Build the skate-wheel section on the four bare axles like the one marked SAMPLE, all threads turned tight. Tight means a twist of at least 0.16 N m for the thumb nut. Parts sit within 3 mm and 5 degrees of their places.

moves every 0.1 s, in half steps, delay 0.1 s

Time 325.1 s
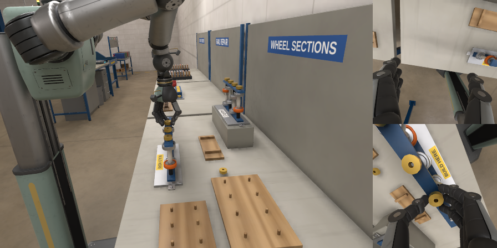C521 R479580469500600500418500557024t500481645i523515645m500522647r477514645e491473405 L470547557500600500517500401126t500576645i523426647m500426647r477426647e408457593

R495498496503618499500e505520493
R497498497501618498500t500509497m500488497
R496498498500618500500t500507498i500501500m500489497r500501500
R496498498502618501500t500505498i500502500m500490497r500502500e499498502
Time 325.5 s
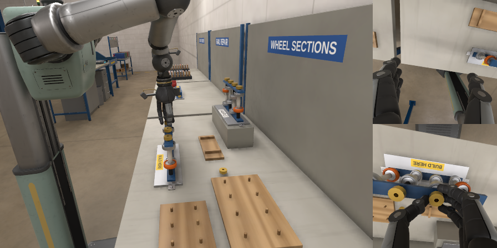C521 R478580469500600500492500600024t500482644i523513645m500523648r477512645e492478403 L470547557500600500517500401126t500576645i523426647m500426647r477426647e408457593

R498500499502616501500t500504499i500503501m500491498r500503501e498492506
R498498499500608500500t500503499
R499498497500570500500t500505499m500490498
Rt500506498m500490497
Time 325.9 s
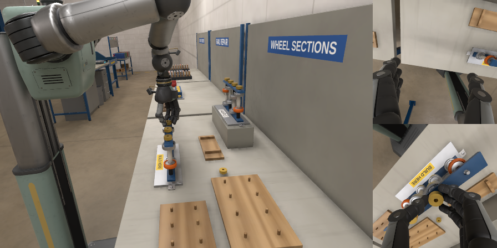C521 R478580469500600500567500574025t500480645i523516646m500522648r477515646e493479403 L470547557500600500517500401126t500576645i523426647m500426647r477426647e408457593

Rm500492498
Rt500505498i500501500
Rt500503499m500494498
Rt500501500m500498500
R499500497500498500500t500499500m500501500
Rr500501500
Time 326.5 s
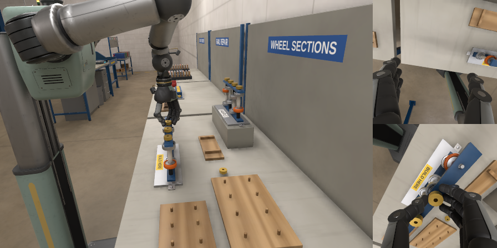C521 R478580469500600500570500571026t500479645i523517646m500522648r477515646e493479403 L470547557500600500517500401126t500576645i523426647m500426647r477426647e408457593

R499500497500492500500t500499500i500501500m500501500r500502500
R499498497500464500500t500499500i500502500m500501500e498492504
R497498497500434500500t500497500i500504500m500503500r500504500
R496498498500408500500t500494499i500507500m500506499r500508500e496480505
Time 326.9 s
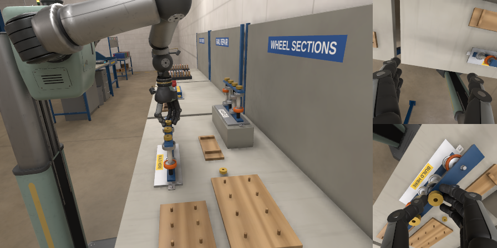C521 R478580469500600500555500583028t500478645i523518646m500524648r477517646e492477404 L470547557500600500517500401126t500576645i523426647m500426647r477426647e408457593

R499498497500392500500t500494500m500503499r500508501
R499498497500388500500t500496500i500505501m500501499e493478506
R499500497500386500500t500498500r500504500
R501498498500384500500m500499500r500502500e492474510
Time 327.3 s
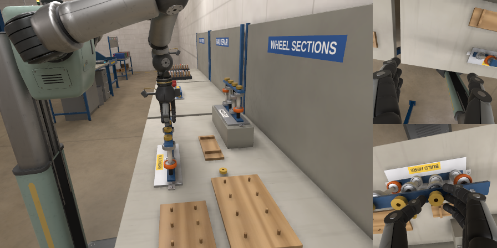C521 R478580469500600500479500598037t500473645i523525646m500527647r477524647e491472405 L470547557500600500517500401126t500576645i523426647m500426647r477426647e408457593

R498498499498386499500i500501500
R498498499498384499500m500499500
R498500499500386500500
R500498500500386500500e491478511
